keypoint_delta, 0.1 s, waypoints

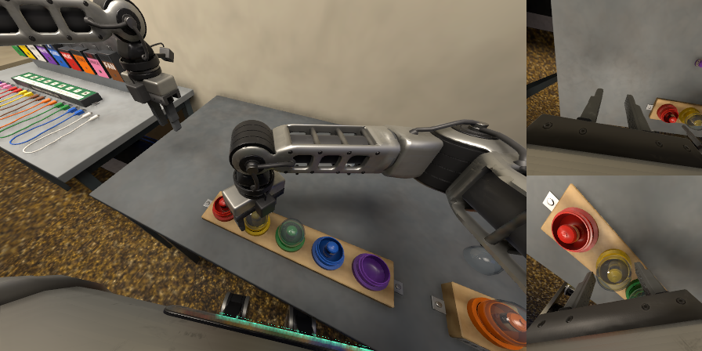R -16 377 188, 0 100 0, 82 1 58, 70. L -250 273 404, 0 100 0, 89 0 -46, 40. Base. Head 10 51. Camera 430, 0 77 63, 100 0 0

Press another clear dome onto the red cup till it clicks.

R500500499500500502500499502 L499501500501500500502500501 B500500500 E499500
